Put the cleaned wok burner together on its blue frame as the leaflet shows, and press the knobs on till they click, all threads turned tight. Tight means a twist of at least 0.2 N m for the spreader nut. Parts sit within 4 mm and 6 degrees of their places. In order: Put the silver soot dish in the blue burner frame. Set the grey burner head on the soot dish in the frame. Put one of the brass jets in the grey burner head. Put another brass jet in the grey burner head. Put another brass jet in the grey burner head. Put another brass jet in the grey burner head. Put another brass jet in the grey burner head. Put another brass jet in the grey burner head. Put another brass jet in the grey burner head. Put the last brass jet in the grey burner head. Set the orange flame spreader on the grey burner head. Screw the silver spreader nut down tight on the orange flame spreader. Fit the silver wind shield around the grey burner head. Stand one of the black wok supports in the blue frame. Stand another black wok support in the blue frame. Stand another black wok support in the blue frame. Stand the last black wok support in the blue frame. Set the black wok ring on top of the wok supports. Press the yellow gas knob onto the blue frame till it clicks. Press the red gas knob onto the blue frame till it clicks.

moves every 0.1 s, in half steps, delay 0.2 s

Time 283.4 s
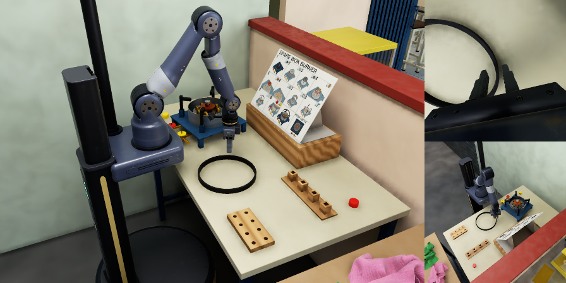C532 R511730599500600500514501599029e490590592

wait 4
R498500500
hold
hold
hold
R500514500
R500530500
R500538498
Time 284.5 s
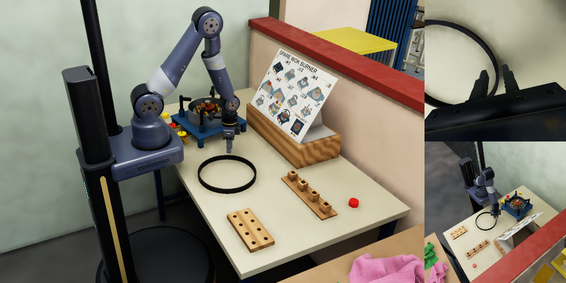C532 R511730599500600500514500599029e491591593

R500540498
R500536498
R500526498
R498514500
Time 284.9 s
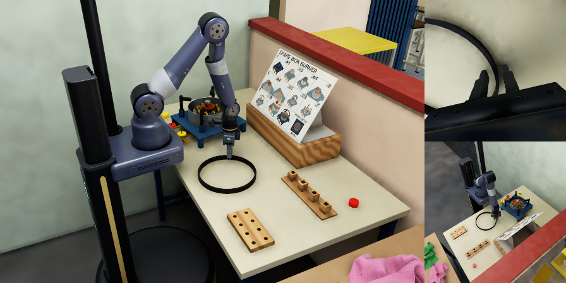C532 R511739599500600499514501599029e498598595

R498504500
hold
R500500498500500500471
hold
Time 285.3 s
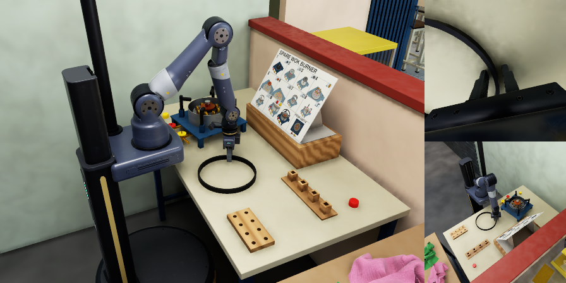C532 R511741599500600499514501599029e499600595

hold
hold
hold
hold
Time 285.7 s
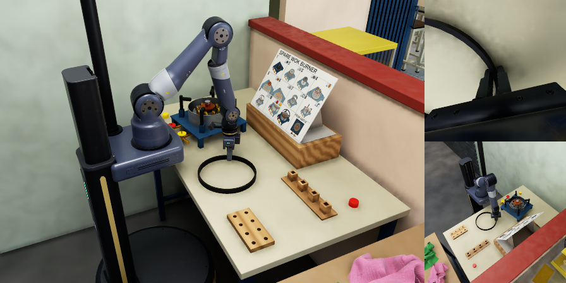C532 R511741599500600499514500599007e499600595

hold
hold
R498484498506500500500
R498466496516500498500
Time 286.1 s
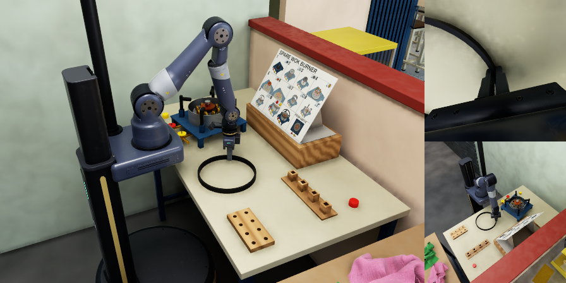C532 R511741599500600500514500599007e499600595

R498448492522502498500
R498438488528502496500
R496432484530500496500
R494430482532500496500
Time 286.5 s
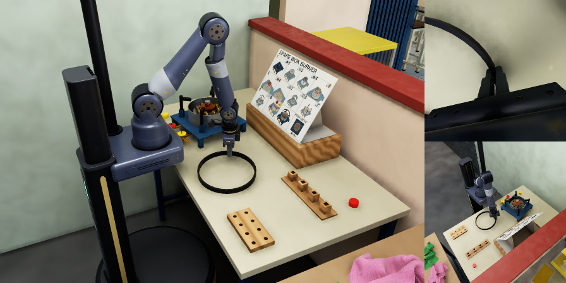C532 R511732598502599516514483598007e494591585

R494430478532502494500
R494430474532502494500
R494432468534500496500
R492436464532500496500
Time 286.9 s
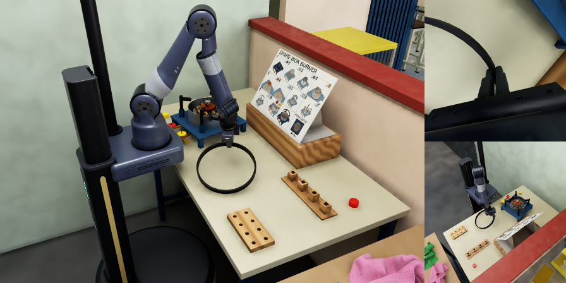C532 R510717593507591541512459590007e484583571

R492440460532502496500
R492442458532502496500
R492442454532500496500
R492440452532500496500
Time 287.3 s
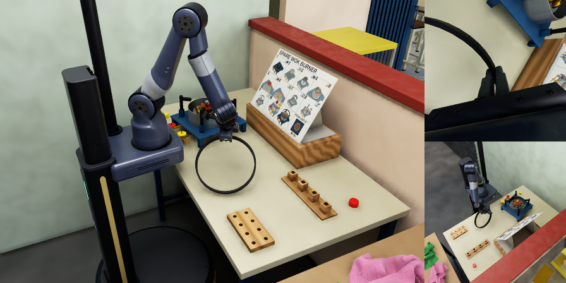C532 R509703585509578562510437577007e476579558

R494442464526500498500
R496436482516498498500
R498440522506492500500
R500450560500488500500
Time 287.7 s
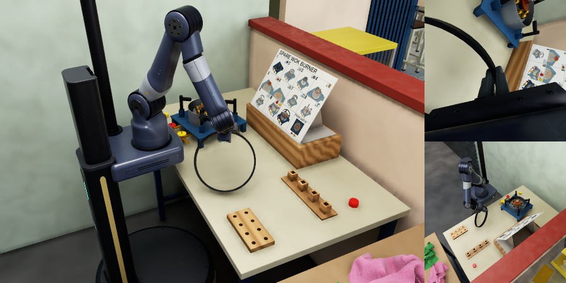C532 R508690577511562578508422561007e471578551

R502460582498484500500
R502462586498484500500
R500462588498484500500
R500464586498484498500
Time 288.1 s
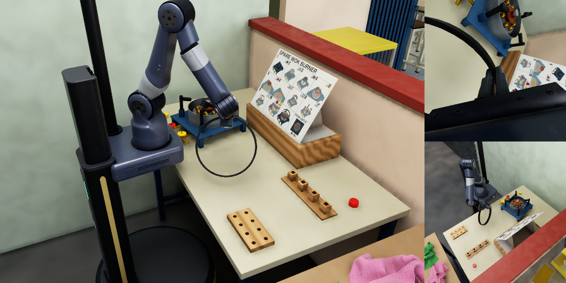C532 R508681593502561579502421561007e466574562

R498466586498482498500
R496464586498482500500
R492464584498484500500
R488464584498484498500
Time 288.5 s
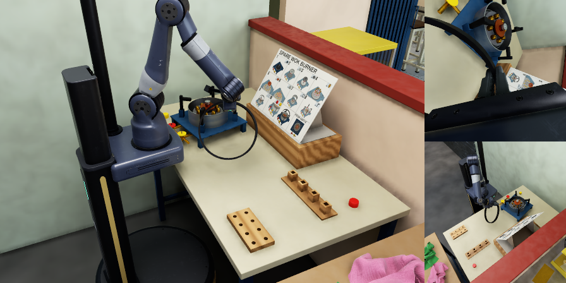C532 R507674613491561579493421560007e462571571

R484464584498484498500
R480464584498482498500
R476464584498482500500
R472462582498484498500
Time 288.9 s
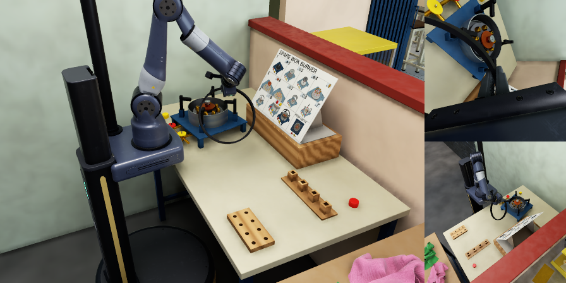C532 R503666634480561577484421559007e458570578

R468464578498484498500
R464464578498482498500
R462464578498484498500
R458464576498484498500
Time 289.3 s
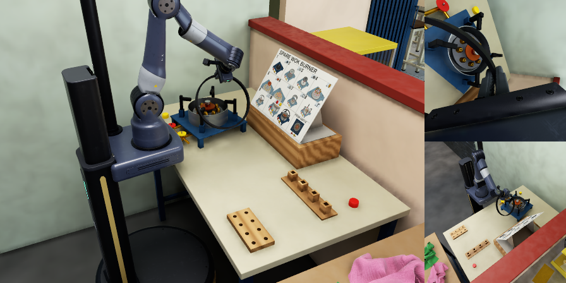C532 R496660649471561574478421557007e454569583

R454464576498484498500
R456466576498484498500
R458472574498484498500
R460480570498484498500
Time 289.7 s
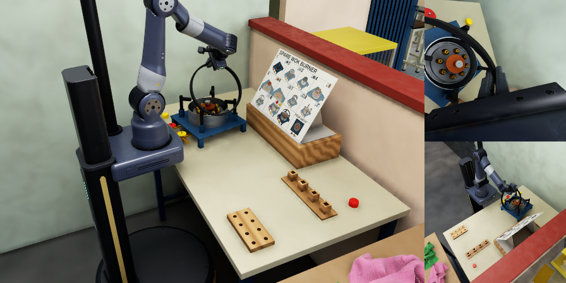C532 R486653666462561570471421554007e451569587

R472496550500488498500
R488516522
R498516502
R500506496
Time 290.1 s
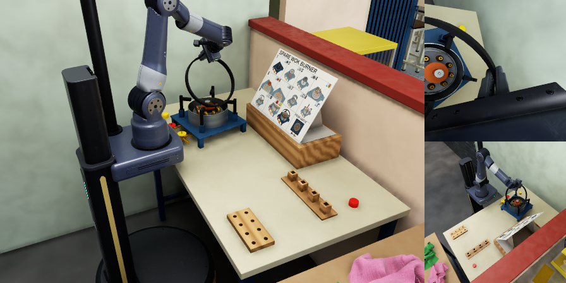C532 R480653677456560567466420550007e453571592

R502498496496500498500
hold
R500498498496500498500
R498504502492500496500
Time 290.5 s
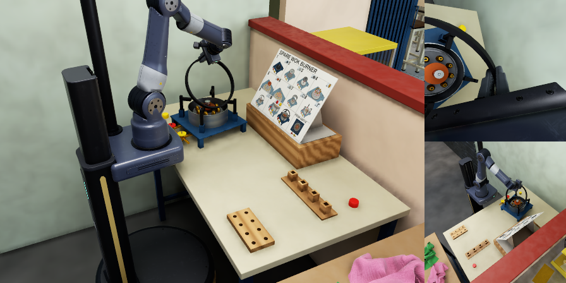C532 R480654677456561566466421551007e453571593

R498512508488500492500
R496522514486498490500
R494528514484498490500
R490528514484500488500
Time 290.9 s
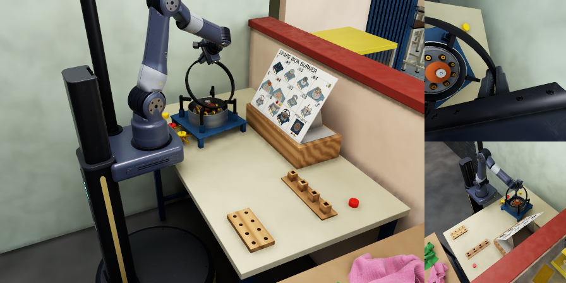C532 R480657680459567562463426556007e453571595

R488528516482502488500
R486532518480500486500
R486536520478500484500
R486536518476500484500
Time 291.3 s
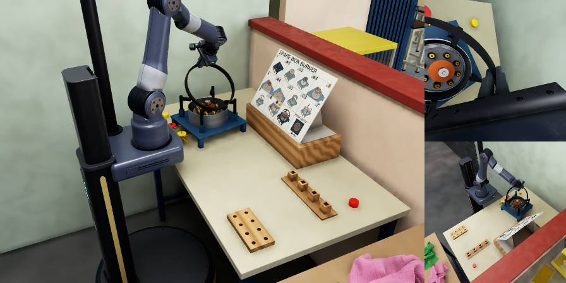C532 R477665684465577553457437565007e453572600

R486536518476500484500
R488538516476500484500
R488540514476500484500
R490540512474500484500
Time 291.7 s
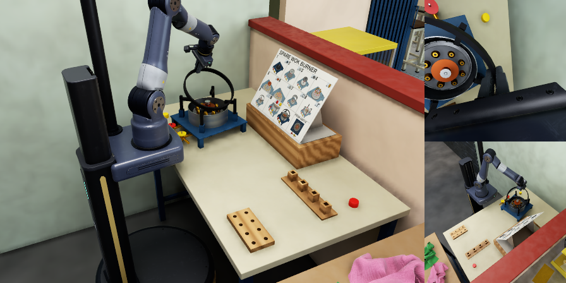C532 R474676689475590537451456575007e452575607

R492540510474498482500
R492542508474498482500
R492542506476500484500
R494540504476500484500
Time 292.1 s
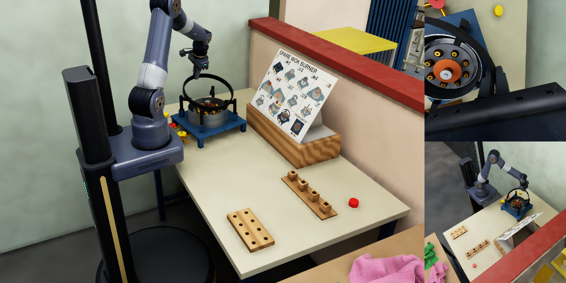C532 R472684692484596522447473580007e452579617

R496536500476500484500
R498536498478500486500
R498532498480500486500
R498526498482500488500
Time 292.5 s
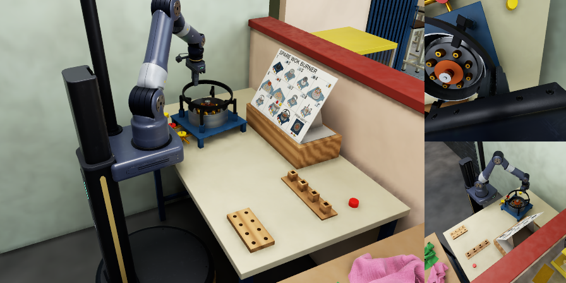C532 R471694693494600508445490583007e451585626

R500520496484500490500
R500510496488500494500
hold
R500494494
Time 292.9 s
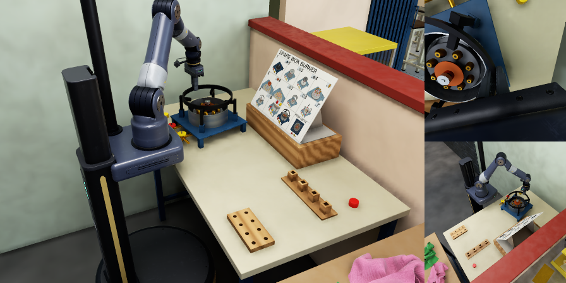C532 R471700694500600499445501584007e450589632

R500494494494498496500
hold
hold
hold
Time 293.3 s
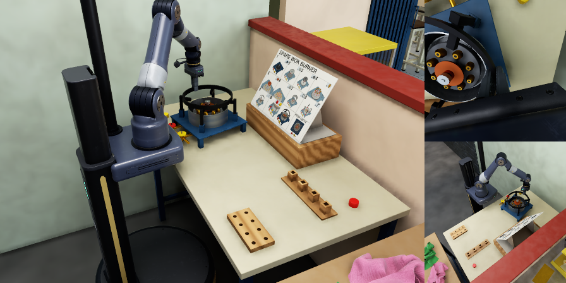C532 R471700694501600498444502583007e450589632

hold
R500494494
R500494492
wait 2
R500494496494500496500
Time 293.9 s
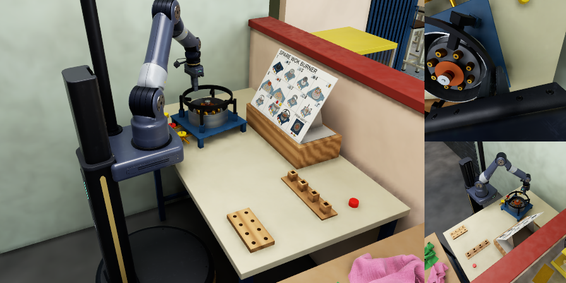C532 R471700693501600498445502583007e450589631

hold
hold
R500494492
R500494490
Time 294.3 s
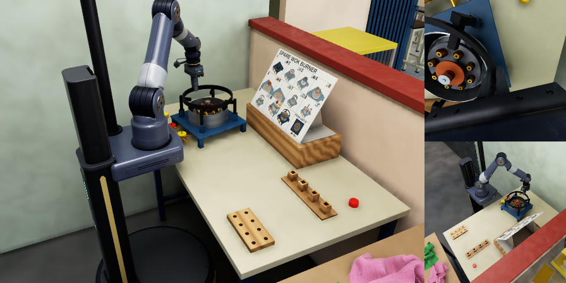C532 R471700693501600498445502583007e450589632

hold
hold
R500498496500500500513
hold
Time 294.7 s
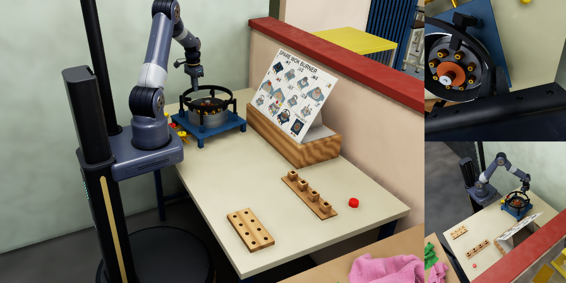C532 R471700693501600498445502583007e450588631

hold
hold
hold
hold
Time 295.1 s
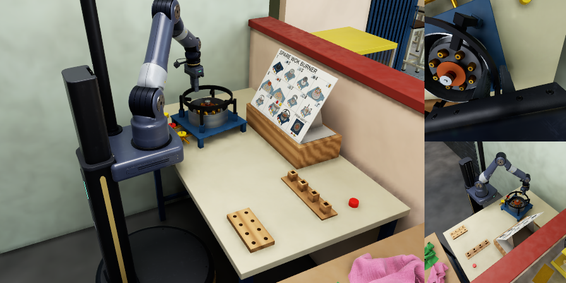C532 R471699692501600498445502583020e450588631

hold
hold
R498498500
hold
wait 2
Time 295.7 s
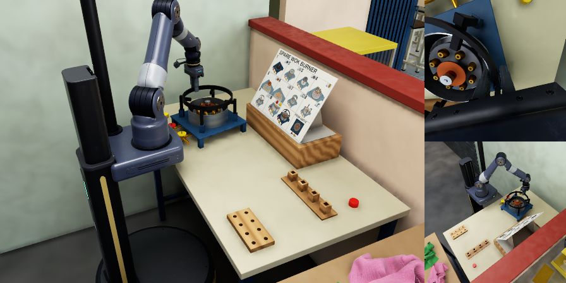C532 R471699693501600498445502583020e450589631

R500480498
R498460498
R488446502
R470446508
R440468520
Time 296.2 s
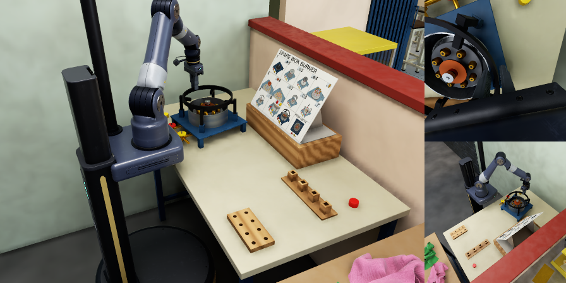C532 R470694693501600498445502583020e449586628

R414496530
R402516531
R402526531
R404530531
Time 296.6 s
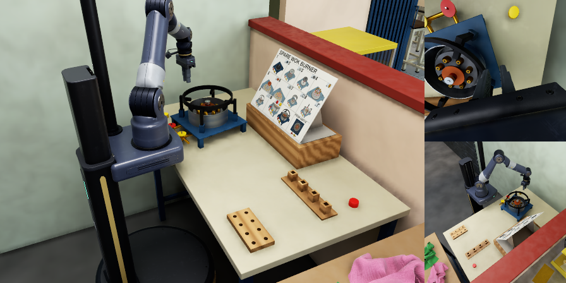C532 R456689698501600498444503583020e441586630

R406532530
R408532530
R408534530
R414534528
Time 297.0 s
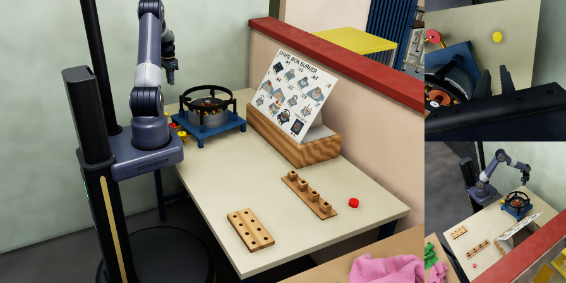C532 R435696705501600497445503583020e432592638

R424534524
R446530518
R468524510
R486512504
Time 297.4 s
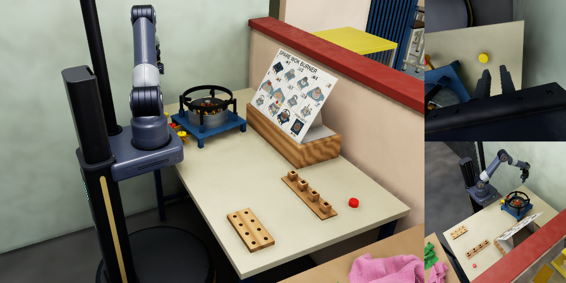C532 R417704711501600497445503583020e424599644

hold
hold
hold
hold
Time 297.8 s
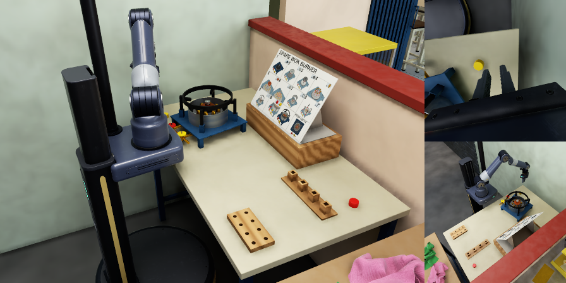C532 R414707712501600497445503583020e423600645

B501499500
B505493500
B513481500
R504498496 B522469500
B528460500
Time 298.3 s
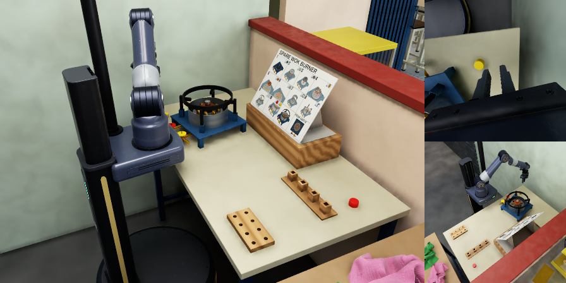C532 R419707709501600497444503583020e427600643

B531455500
B531455500
B529460500
B523468500
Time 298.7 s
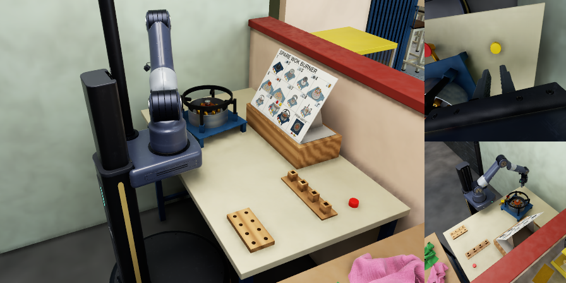C532 R438706699501600498445502583020e447600632

B514479500
hold
hold
hold
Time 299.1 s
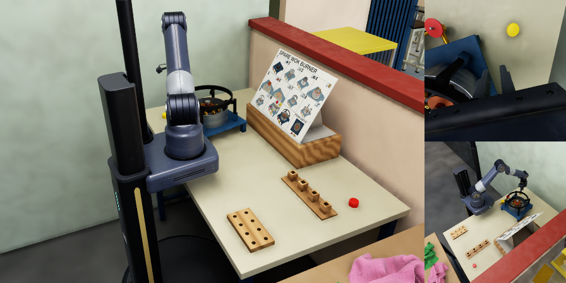C532 R449706694500600498445502583020e457600627

hold
hold
hold
hold
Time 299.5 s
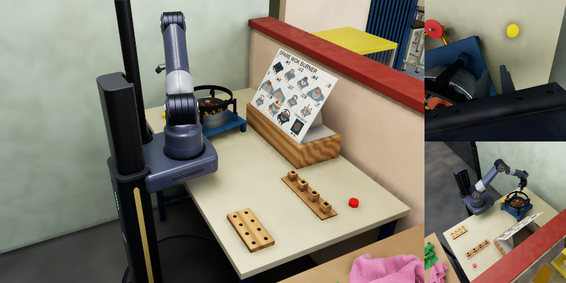C532 R448707694501600498445502583020e457600627

E501503
E505517
E511536
E514545
E511536
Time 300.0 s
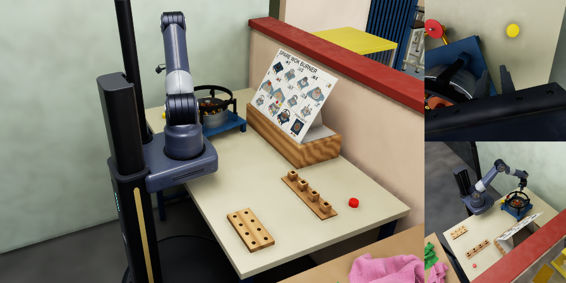C532 R448707694501600498444502583020e457600627

hold
hold
hold
hold
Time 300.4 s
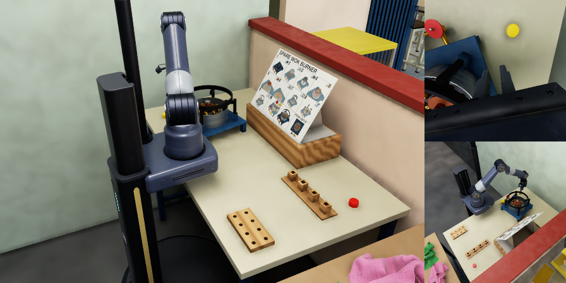C532 R448707694501600498444502583020e457600627

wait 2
R488498503500500500505
R471500508502500500518
R451518515502502500500
R439538520502502500514
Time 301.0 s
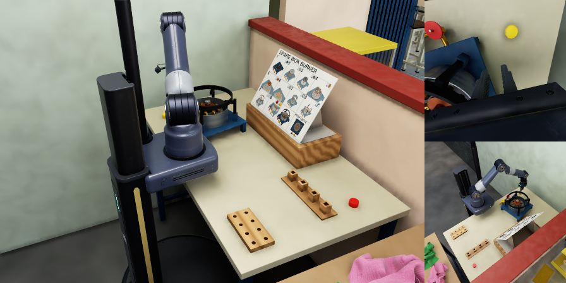C532 R444707696501600498445502583038e455601628

R439558520
R449570517502502502503
R467574510
R482568503502500500500
